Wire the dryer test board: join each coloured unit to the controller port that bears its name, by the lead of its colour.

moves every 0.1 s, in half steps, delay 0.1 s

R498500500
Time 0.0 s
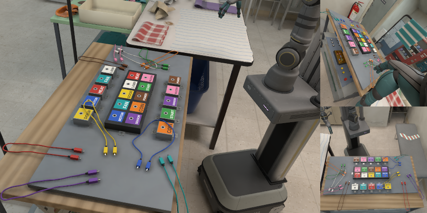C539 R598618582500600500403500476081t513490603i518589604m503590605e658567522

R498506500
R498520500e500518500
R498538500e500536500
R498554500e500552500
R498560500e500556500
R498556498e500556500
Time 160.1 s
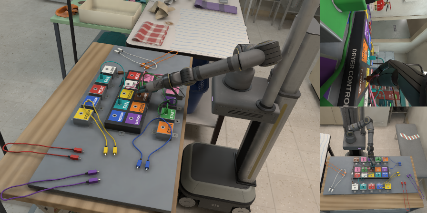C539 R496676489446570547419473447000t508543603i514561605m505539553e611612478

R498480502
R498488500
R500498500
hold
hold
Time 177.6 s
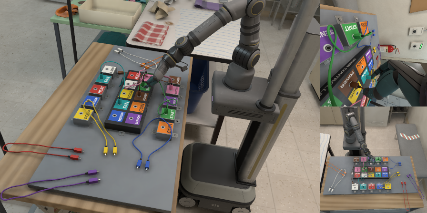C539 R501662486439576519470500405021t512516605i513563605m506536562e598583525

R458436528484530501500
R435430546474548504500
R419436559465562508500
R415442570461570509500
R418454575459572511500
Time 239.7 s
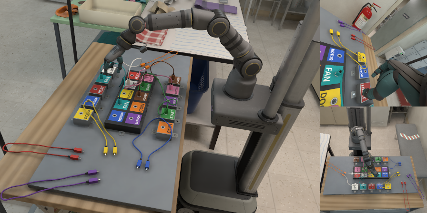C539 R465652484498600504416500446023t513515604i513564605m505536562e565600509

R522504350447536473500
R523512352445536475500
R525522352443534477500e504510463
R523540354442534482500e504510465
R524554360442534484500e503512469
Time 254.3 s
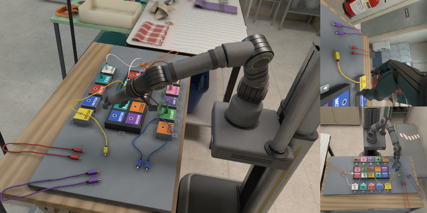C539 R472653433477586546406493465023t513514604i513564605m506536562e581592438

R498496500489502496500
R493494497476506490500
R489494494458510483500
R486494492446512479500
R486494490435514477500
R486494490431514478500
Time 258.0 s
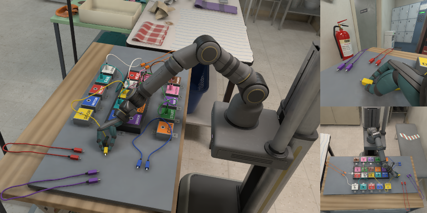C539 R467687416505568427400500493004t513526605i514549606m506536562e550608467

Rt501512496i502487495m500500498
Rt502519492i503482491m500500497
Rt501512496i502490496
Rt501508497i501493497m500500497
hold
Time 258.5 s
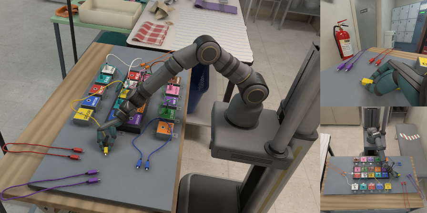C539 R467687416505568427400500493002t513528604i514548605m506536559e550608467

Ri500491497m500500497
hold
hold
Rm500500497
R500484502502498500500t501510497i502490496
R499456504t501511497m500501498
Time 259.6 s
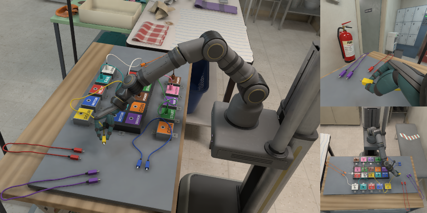C539 R465672418509575434401499486003t513528604i514548605m506538553e555603464

R462396547560456516500
R462426547561456522500
R464454547559454524500
R464476547558454530500
R466488547555454533500
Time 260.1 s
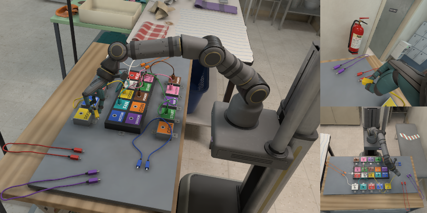C539 R457653428513595472410499457003t513528604i514548605m506538552e552607460

R466494547551454538500
R467498546548454540500
R467500546546454543500
R469500546543454547500
R469500546541454550500
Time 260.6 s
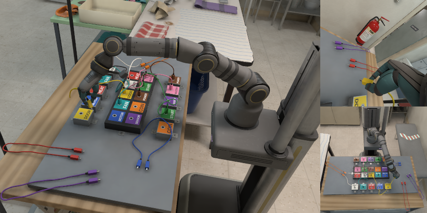C539 R449652438490599508429499430003t513528604i514548605m506538552e548612460

R472500548538454552500
R472502548533454551500
R474506547527456550500
R475518543522460547500e510486545
R478538538518466544500
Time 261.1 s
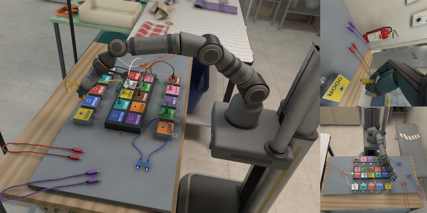C539 R442652448452585522455498411003t513528604i514548605m506538552e552606465

R483558531514474534500
R491580520508484521500
R496584511
R501578504
R500554502
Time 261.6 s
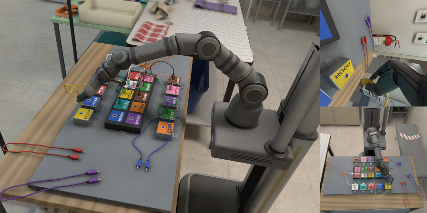C539 R438664453432571519471498404003t513528604i514548605m506538552e551608474

R500530502
hold
hold
hold
hold
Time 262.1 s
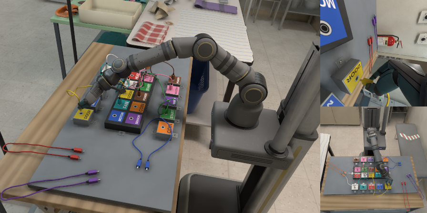C539 R438671453432570519472498404003t513528604i514548605m506538552e549610477

hold
hold
hold
hold
hold
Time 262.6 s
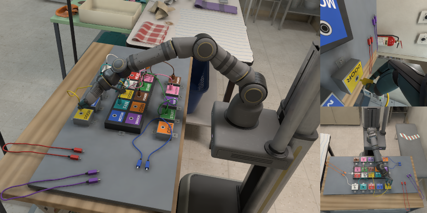C539 R438671453432570519472498404003t513528604i514548605m506538552e549611477

R500504500
R500508500
R500512500
R500510500
R500510500
R500510500
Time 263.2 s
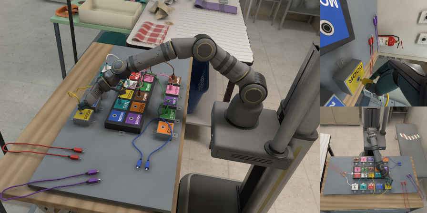C539 R438672453432570519472498404003t513528604i514548605m506538552e549611477

R500510502
R502508502
R502506502
Rt502512496i502487495
R500504500t503515495i503484494
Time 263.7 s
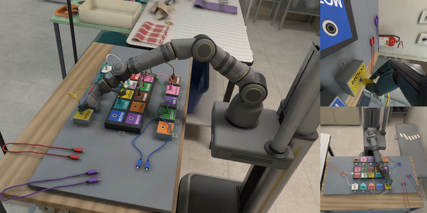C539 R438674453431570519472498404003t513528604i514549605m506538552e549612477

R500504500500500498500t503517493i504482492
Rt503520492i503479490
Rt503522491i505478489
Rt504524489i505476487
R500508502t504528486i506472484
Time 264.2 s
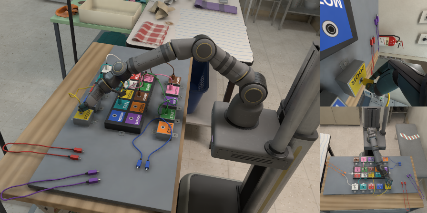C539 R438674453432571519472498404002t513528604i513548605m506538552e549612477

R501514506
R501520508500498500500
R502524510500494500500t505528486
R502524510500488500500
R502526510500478498500
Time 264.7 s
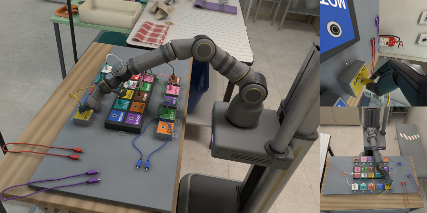C539 R439675453431570518473498404001t512530603i513548605m506538552e548613478

R500526510502472498500
R498526513502466498500
R496526513502462498500
R496526513502460498500t507526487i507470483
R496518511502466498500
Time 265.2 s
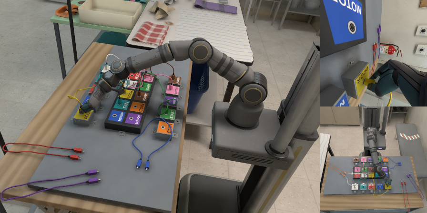C539 R439677454429570505491498400000t509531603i513549605m506538552e546618481

R495506505
R496500501502488498500
hold
hold
hold
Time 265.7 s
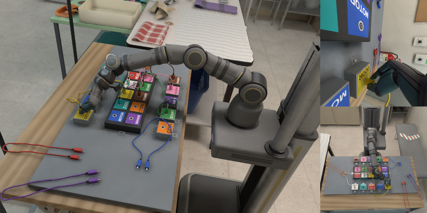C539 R438677454429571495506499400001t510531603i513549605m506538552e544624481

R498504502500500500500
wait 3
R498500502t504521491i505476489
R498498502t501507498i501491497
Rt500499500i500501500
R498496500t500499500i500501500
R504492501t500499500i500501500
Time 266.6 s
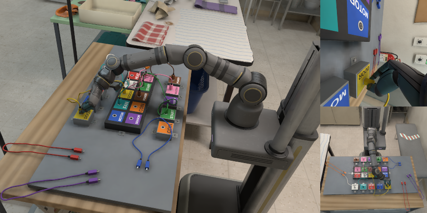C539 R438676454430571494507499400003t510529603i513551606m506538552e544624481

R513482502t500498500i500502500
R527464503t501495500i500505500m500500501
R539448503t502493500i500506499m500497503e534432506
R545438502t502495501m500500505
R545440504m500500505
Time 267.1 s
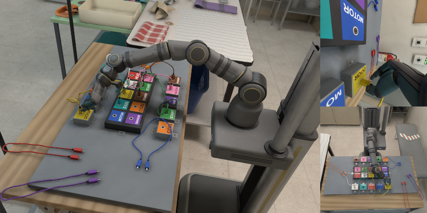C539 R441672454429571495506499400010t511524604i513556606m506537553e546618483

R533456504m499500505
R519476503m499500505
Rm500500502
Rm500500502
hold
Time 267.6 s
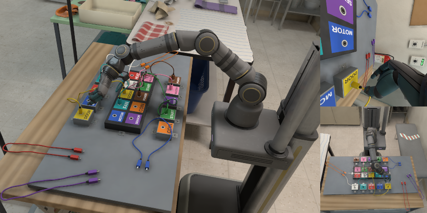C539 R447664455429571495506499400014t512521604i513558605m505537561e552609483

hold
R500478502t501493500i500506500m500500501
R504458501499504496500
R515442505500514488500
R530440509500526478500t500498500
R537452512499532472500
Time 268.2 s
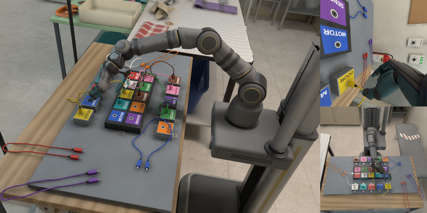C539 R449658455432573497503499400023t513515604i513564605m505536562e553607482

R537466512499532472500
R528480511498526478500
R520488509497518484500
R511494506498510490500
hold
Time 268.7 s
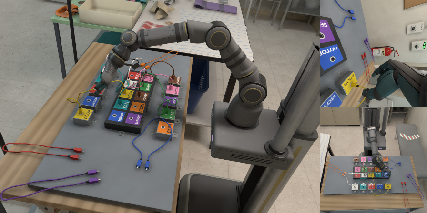C539 R455653457445583508484499401023t513514605i513564605m505536562e559599478

hold
hold
hold
B500503500
B500511500
B500524500
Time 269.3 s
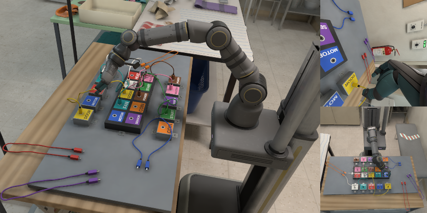C539 R455653457446584508483499401023t513514605i513564605m505536562e560598477

B501538500
B501549500
R499500496 B501557500
B500563500
B501567500
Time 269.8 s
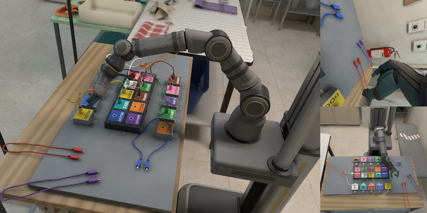C539 R451653435446584508483499401023t513514605i513564605m505536562e556598457

B501567500
B501565500
B500559500
B500551500
B500541500
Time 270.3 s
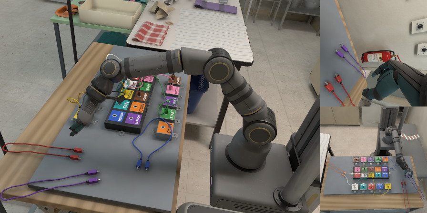C539 R446653401446584508483499401023t513514605i513564605m505536562e551598424

B501530500
B501516500
hold
hold
hold
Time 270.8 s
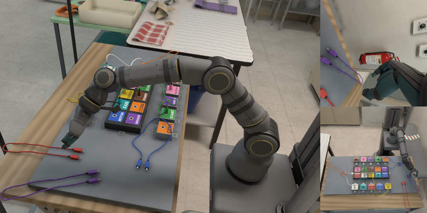C539 R444653392446584508483499401023t513514605i513564605m505536562e548598411

hold
hold
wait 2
R511496504499510492500
R524494508497522482500
R541494515493536469500
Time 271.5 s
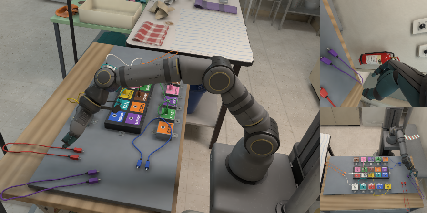C539 R445653392447584509482499402023t513514605i513564605m505536562e549598411

R552494521487546462500
R561496522482554456500
R563496525480556455500
R563496525476558454500
R564498527472558456500
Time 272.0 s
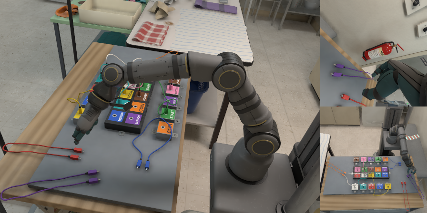C539 R455652395473595513453499412023t513514605i513564605m505536562e555593408

R564498527468558459500
R566498527465558461500
R566498527463556464500
R566500529460556466500
R568506529458556471500
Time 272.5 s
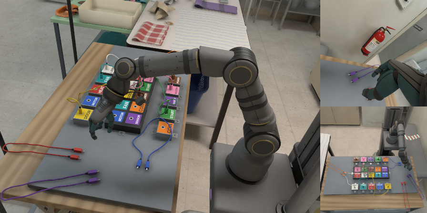C539 R469652400504600496422500438023t513514605i513564605m505536562e562588408

R568512529455556473500
R570522528453556478500
R570530528452556480500
R570540530451556484500
R570550528449556489500
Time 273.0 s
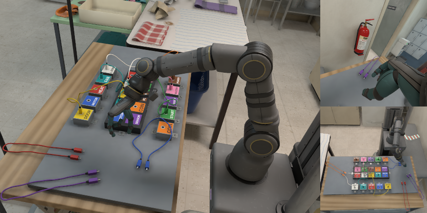C539 R484655404513591462404502472023t513514605i513564605m505536562e571584409

R570564528450556493500
R568576527451556496500
R557584523455550500500
R544586519464542502500
R526578512476526502500
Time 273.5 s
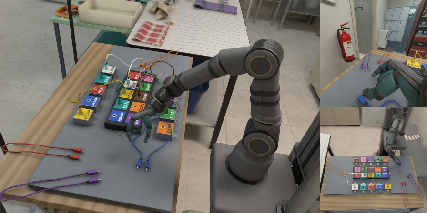C539 R497667409496572430401504510023t513515605i513564605m505536562e576583411

R513564506
R502540502496506501500
hold
hold
hold
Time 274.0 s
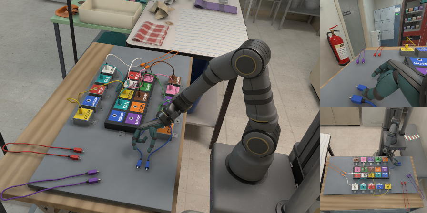C539 R500678410486564424402505521023t513514605i513564605m505536562e570586415

hold
hold
R497518484499500504500t500504500i500498500
R495536470497502507500t500506500i500496500
R493548463497502507500
R493546469497502507500t500505500i500496500
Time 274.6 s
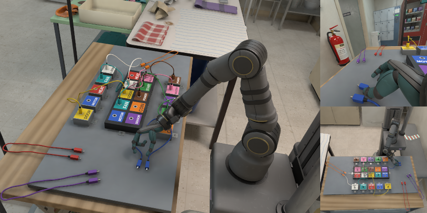C539 R499682407485563424402503522018t513519605i513562605m505536562e568587416

R494534479t500504500i500496500
R498522488t500504500
R499512494t499503500i500497500
Rt498502500i499496500
Rt498502500i500497500
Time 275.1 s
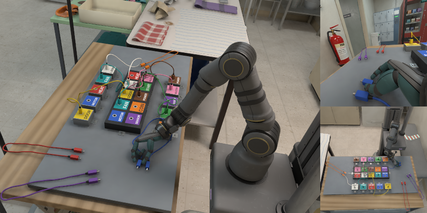C539 R498687403483562423403501522007t515527604i513557605m505536562e562590418

Rt498502500i500496500
Rt498503500i500496500
Ri500496500
Rt499498500i500496500
Rt499500500i500499500
